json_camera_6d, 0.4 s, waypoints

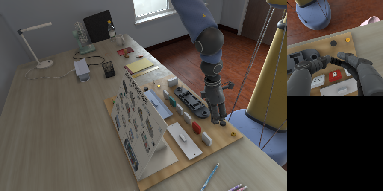R 327 90 768, 29 76 58, 7 58 -81, 22, tips 0 -23 176, 15 15 176, -15 28 179. Camera 707, -13 -75 -65
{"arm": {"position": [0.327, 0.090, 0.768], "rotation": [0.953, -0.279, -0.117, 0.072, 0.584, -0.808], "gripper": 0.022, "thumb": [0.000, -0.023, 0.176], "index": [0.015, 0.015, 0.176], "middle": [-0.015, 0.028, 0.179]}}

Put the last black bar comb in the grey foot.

{"arm": {"position": [0.299, 0.023, 0.802], "rotation": [0.528, -0.692, 0.492, 0.815, 0.252, -0.521], "gripper": 0.007, "thumb": [0.000, -0.016, 0.174], "index": [0.015, 0.016, 0.176], "middle": [-0.015, 0.016, 0.175]}}
